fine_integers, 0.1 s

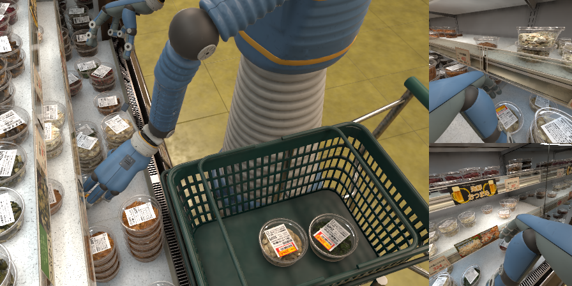R 602 -238 285, 51 43 -74, 68 -73 5, 129, tips 27 -3 198, 41 152 200, 11 152 200, -18 64 106. L 764 197 81, 46 -36 -81, -68 -73 -6, 139, tips 27 7 198, 41 -157 200, 11 -158 200, -18 -65 107. Camera 662 1058 1161, -22 -62 -75, -94 34 0
60203,-23806,28521,-25420,-10338,-10030,12861,2658,-261,19789,4115,15169,19965,1088,15211,19953,-1849,6426,10617,76418,19684,8130,26250,-10676,8847,13917,2687,744,19792,4143,-15739,19983,1082,-15788,19976,-1832,-6479,10660

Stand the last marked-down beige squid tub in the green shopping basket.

60223,-23807,28498,-25427,-10352,-10029,12866,2668,-318,19786,4119,15154,19966,1078,15301,19937,-1852,6425,10629,77739,18407,6283,26272,-10677,8846,13051,2635,201,19789,4144,-15291,19982,1082,-15343,19977,-1831,-6479,10671
